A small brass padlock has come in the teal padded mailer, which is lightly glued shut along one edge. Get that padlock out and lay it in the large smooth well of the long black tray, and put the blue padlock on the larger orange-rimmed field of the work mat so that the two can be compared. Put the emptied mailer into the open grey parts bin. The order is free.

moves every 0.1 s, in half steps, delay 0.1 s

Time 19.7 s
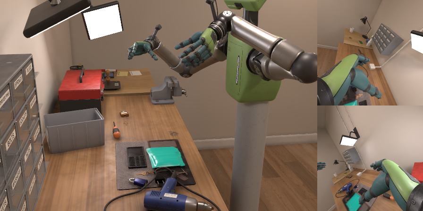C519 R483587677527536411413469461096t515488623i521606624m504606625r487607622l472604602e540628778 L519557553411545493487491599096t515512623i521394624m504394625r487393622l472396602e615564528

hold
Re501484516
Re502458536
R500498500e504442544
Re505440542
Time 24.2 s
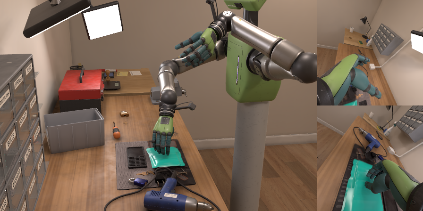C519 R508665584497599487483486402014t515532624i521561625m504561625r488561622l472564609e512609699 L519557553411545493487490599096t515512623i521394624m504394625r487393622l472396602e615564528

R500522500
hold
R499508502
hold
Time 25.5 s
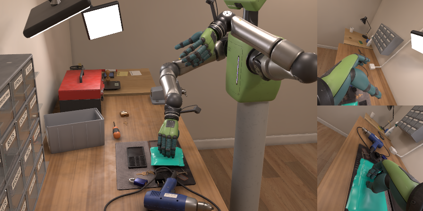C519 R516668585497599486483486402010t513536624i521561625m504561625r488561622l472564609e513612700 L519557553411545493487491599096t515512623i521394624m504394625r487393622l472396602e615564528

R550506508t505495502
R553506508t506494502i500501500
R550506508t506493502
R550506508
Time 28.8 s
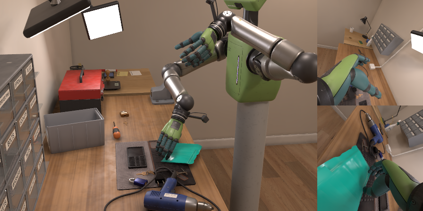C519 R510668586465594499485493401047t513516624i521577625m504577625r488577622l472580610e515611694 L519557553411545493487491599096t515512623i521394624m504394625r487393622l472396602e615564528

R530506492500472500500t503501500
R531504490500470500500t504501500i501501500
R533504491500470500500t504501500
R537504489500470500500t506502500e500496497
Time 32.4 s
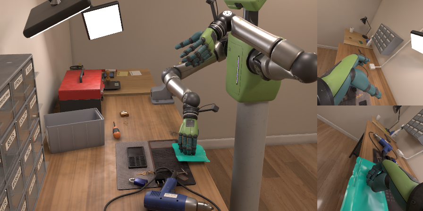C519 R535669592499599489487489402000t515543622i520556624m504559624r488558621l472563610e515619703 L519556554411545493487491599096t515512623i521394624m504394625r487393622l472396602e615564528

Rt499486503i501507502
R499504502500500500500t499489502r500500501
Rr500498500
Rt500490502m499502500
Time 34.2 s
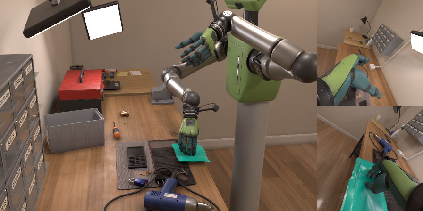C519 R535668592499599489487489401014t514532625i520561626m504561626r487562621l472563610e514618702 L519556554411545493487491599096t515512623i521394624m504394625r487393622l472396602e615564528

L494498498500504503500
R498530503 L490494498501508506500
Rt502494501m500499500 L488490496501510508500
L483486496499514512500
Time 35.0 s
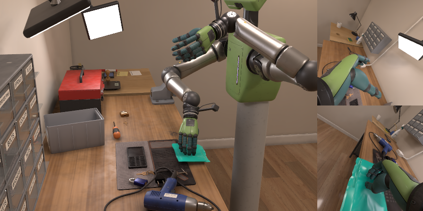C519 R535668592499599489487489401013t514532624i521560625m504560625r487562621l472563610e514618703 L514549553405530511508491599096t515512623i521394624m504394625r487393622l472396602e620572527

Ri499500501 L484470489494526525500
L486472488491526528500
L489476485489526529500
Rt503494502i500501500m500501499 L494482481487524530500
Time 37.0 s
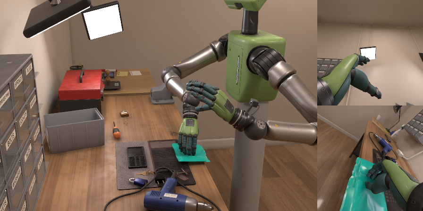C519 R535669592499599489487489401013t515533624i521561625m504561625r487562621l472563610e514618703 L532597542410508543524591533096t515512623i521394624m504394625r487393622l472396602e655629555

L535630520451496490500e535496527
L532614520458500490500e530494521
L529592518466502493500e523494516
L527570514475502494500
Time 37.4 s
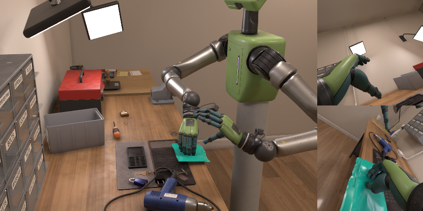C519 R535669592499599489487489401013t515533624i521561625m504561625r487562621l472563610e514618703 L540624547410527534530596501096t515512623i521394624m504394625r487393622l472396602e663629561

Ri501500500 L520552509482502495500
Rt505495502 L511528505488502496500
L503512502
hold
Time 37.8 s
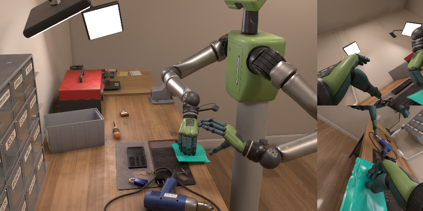C519 R535668592499599489487489401013t515533624i522561625m504561625r487562621l472563610e514618703 L544634549411534532532594488096t515512623i521394624m504394625r487393622l472396602e666629564

hold
Ri499501500
Rt504494501
hold
L498502496
hold
Ri500500501
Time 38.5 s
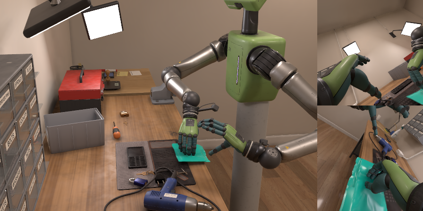C519 R534669592499599489487489401013t515533624i521561625m504561625r487562621l472563610e514618703 L544634549412534532532594488096t515512623i521394624m504394625r487393622l472396602e666629564

hold
hold
L512516518500500503500t500496501i500504501m500504500r500505500l500503502
L524530539502502504500t500490501i500510501m500510500r500510500l500507504
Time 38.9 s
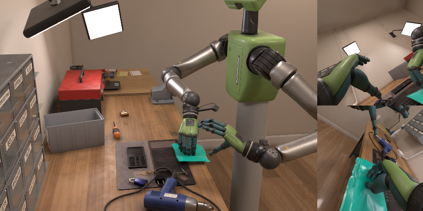C519 R534669592499599489487489401013t515533624i521561626m504561625r487562621l472563610e514618703 L544634550411534532532594488096t515512623i521394624m504394625r487393622l472396602e667629565

Rt503495502 L530536548504502505500t500489501i500512501m500512500r500512500l500509505
L530536548503502507500t500488500i500512500m500512500r500512500l501509504
Ri500501499m499501500 L530536548503502507500t500488500i500511500m500512500r500512500l501510504
L530538545504502505500t500488500i500511500m500512500r500512500l501509502
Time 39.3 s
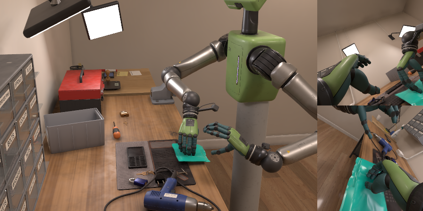C519 R535669592499599489487489401013t515533624i521561626m504561625r487562621l472563610e514618703 L551641560410529533527596489076t515499624i521409625m504407625r488408622l472406607e671633576

L530536545504502505500t500487500i500512500m500512500r500512500l500510501
Ri501500500m500501501 L528536547501502506500t500488500i500511500m500512500r500512500l500512500
L523534548501502506500t500489500i500512500m500512500r500512500l499511500
L517532546502502504500t500491500i500511500m500512500r500511500l500512500
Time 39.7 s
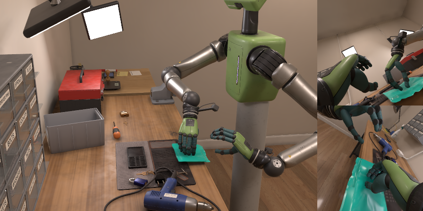C519 R535669592499599489487489401013t515533624i521561625m503561625r487562621l472563610e514618703 L557649571409525534523597491046t515484624i521423626m504422625r488423622l473420609e674636585

Rt503495502 L511528544t500491500i500506500m500505500r500505500l500505500
L506526543502502501500t500498500i500504500m500505500r500504500l500505500
Rm501501500 L499524543t500497500m500502500
L493522541t500498499i500503499
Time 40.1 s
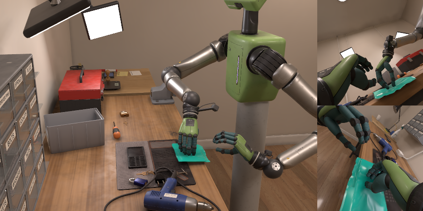C519 R535668592499599489487489401013t515533625i522561625m503561626r487562621l472563610e514618703 L559654580409523535521597492030t515476624i521431626m504431625r488430622l472428609e675637590

Rt503495501i499500501 L490520542t501491498i500506499m500503499
L490518542t500499500i500501500m500501500
L489518544t500495499i500502499m500502499
L489518541t499503501i500497500m500499500
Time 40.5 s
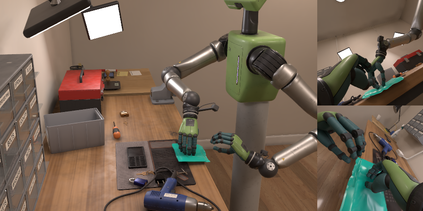C519 R535668592499599489487489401013t515533624i521560626m504561625r487562621l472563610e514618703 L557659591409523536521597492022t516471624i521435625m504434625r488432622l472430609e675640596

L493512524
Li500497501
Ri500501500
hold
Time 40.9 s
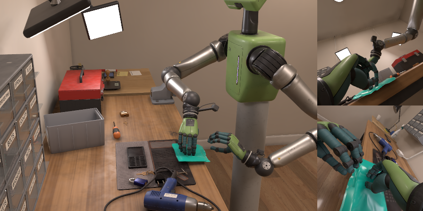C519 R535669592499599489487489401013t515533624i521560626m504561625r487562621l472563610e514618703 L556660595409523536521597492026t515473624i521432625m504433625r488432622l472430609e674641598

Rm499500500 L497502498
L483506500
L469510503
Ri500501499 L463512504
L466512503
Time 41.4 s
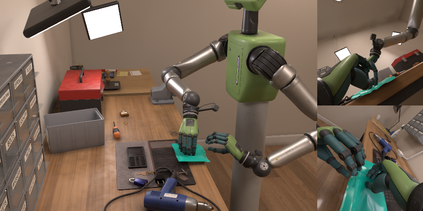C519 R535669592499599489487489401013t515533624i521561626m504561625r487562621l472563610e514618703 L553662596409522536521597492026t515473624i521432625m504433625r488432622l472430609e672643597

Rm500500501 L474514502
L484518501
Ri500500501 L493520500
L498520499
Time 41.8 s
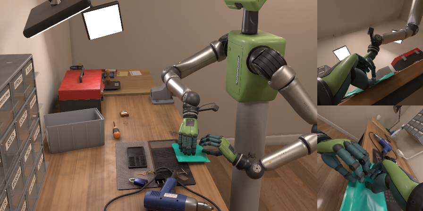C519 R535669592499599489487489401013t515533624i521561625m504561626r487562621l472563610e514618703 L547665597409522536521597492026t515473624i521432625m504433625r488432622l472430609e667647596

L498520499
Rm501500500 L498522499t500503501
L498514499t500505501
L498506499t500506501
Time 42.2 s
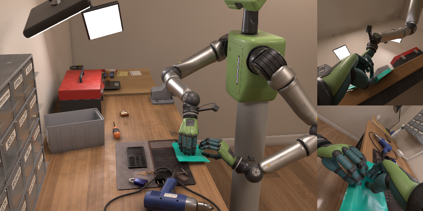C519 R535669592499599489487489401013t515533624i521561625m504561626r487562621l472563610e514618703 L547669597409522536521597492022t515469624i521432625m504433625r488432622l472430609e666648597

Ri501501500 Lt500507501
Lt499508501
hold
Rt503495501m500501499 Lt499506501
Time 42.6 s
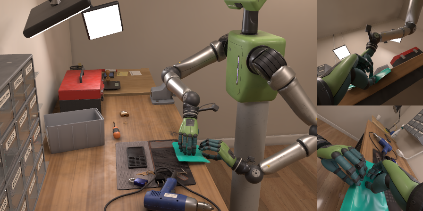C519 R535669592499599489487489401013t515533624i521561625m505561626r487562621l472563610e514618703 L547669597409523536521597492025t516472624i521432625m504433625r488432622l472430609e666648597

Rm499501499
L508500499t499504501
L522500496t499502501
Ri499501501 L528502488498502499500
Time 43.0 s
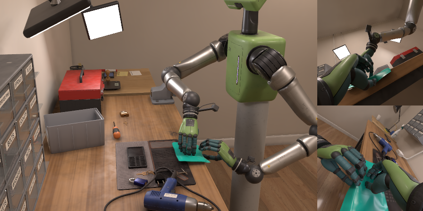C519 R535669592499599489487489401013t515533624i522561625m504561625r487562621l472563610e514618703 L548669597410523536521597492029t515477625i521432625m504433625r488432622l472430609e666648597

Rm500500501 L527502479498504496500t499499500i500499500m500498501r500499500l500499500e515484489
L520502465496510492500t500498499e510480465
Rt503496502 L511502449492514487500t500497499m500499500
L506504439491516484500t501499499i500498500m500498500r500498500l500498500
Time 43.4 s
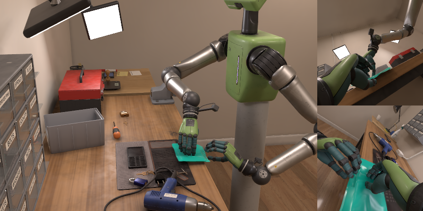C519 R535669592499599489487489401013t515533624i521561626m504561625r487562621l472563610e514618703 L554670593412526539524597489031t514477625i521432625m504432626r488431622l472429609e670644593

L505504437493516483500i500499500m500499500r500499500l500499500
L497504449495514487500t500501500i500499500m500498500r500498500l500498500
L488502465495510489500i500499500r500499500
Ri500500499 L480502479
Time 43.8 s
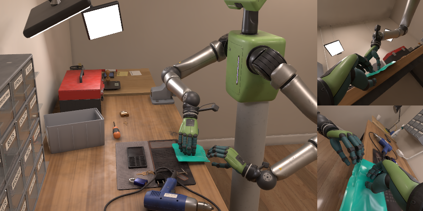C519 R535669592499599489487489401013t515533624i521561626m504561625r487562621l472563610e514618703 L555671580421539547533592480031t515476624i521430625m504430625r488429622l472428609e667638575

Rm501500500 L472500491
L478500497
hold
hold
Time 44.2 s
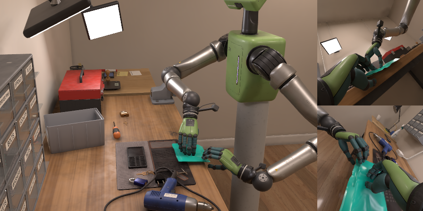C519 R535669592499599489487489401013t515533624i521561625m505561625r487562621l472563610e514618703 L550671578422541548535591479032t515477624i521430625m504429625r488429622l472427609e664639573

hold
hold
L494494498
Ri501500501m499500501 L488486499i500501500m500501500r500501500l500501500
Rt503495502 L487484498
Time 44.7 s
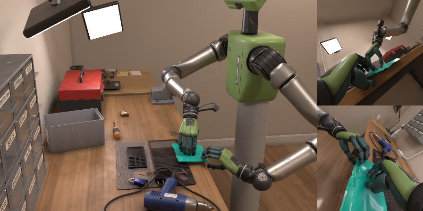C519 R535669592499599489487489401013t515533624i521561625m505561625r487562621l472563610e514618703 L550670578422541548535591479032t515477624i521430625m504429625r488429622l472427609e664639573

L488486499t500497500i500503500m500503500r500503500l500503500
L487486498t500495500m500501500r500503500l500503500
Rm500501500 L487490498t501487497i500506499m500503499r500505500l501505500
L490494498t500496500i500504500m500504500r500504500
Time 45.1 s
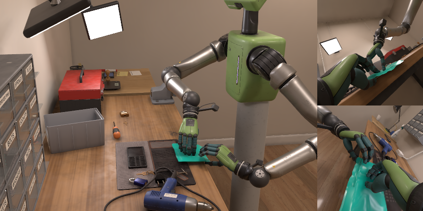C519 R535668592499599489487489401012t515533625i522560626m504560626r487562621l472563610e514618703 L547667578422541548535591479029t516476625i521432625m504432625r488432622l472430609e663638571

Rt503494501i499500500 L491496499t499492498i500503499m500502499r500505500l500505500
Rm500501500 L491500499t499482495i500506498m500503499
L494504498t499477494i500508498m500504499r500503500l500504500
Ri500501500 L496504499t499470490i499511497m500506499r500502500
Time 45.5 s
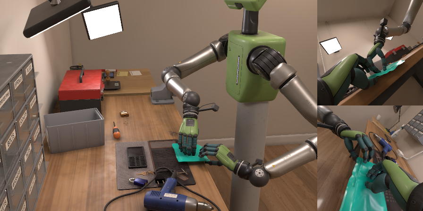C519 R535669592499599489487489401012t515533624i521560626m504561625r487562621l472563610e514618703 L547667577422541548535591479015t519468623i521440623m504436624r488438622l472436609e663638570

Rm500501500 L496504499m500505499
L500506497t500486494i499508497m500505498r500503500l500503500
Ri500501500 L502506497t501487495i500510497m500504499r500503500
L502506497t501486494i500511497m500504499r500503500l500503500
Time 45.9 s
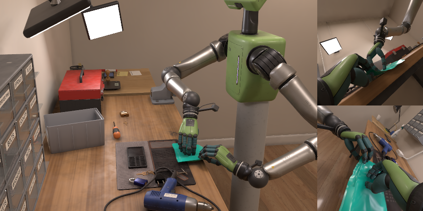C519 R535669592499599489487489401013t515533624i521560625m504561625r487562621l472563610e514618703 L547667577422541548535591479000t517456620i520441624m504441623r488440622l472439609e662639571

Lt501485493i500512496m500504499r500503500l500502500
L500504497t501484492i500514495m500505498r500503500l500502500
Lt501483492m500505498l500502500
Lt501482492i499514495m500505499
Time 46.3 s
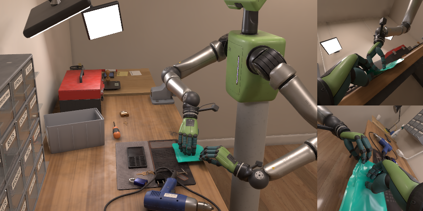C519 R535669592499599489487489401013t515533624i521561625m504561625r487562621l472563610e514618703 L547668577422541548535591479000t517455620i522442624m504442623r488444622l472441609e662639571

Lt502482491i498515494m501506498r500501500l500502500
Lt502481490i498516494r500502500
Lt502480490m501507498l500502500
hold
Rm501501500 Li500517494r500501500
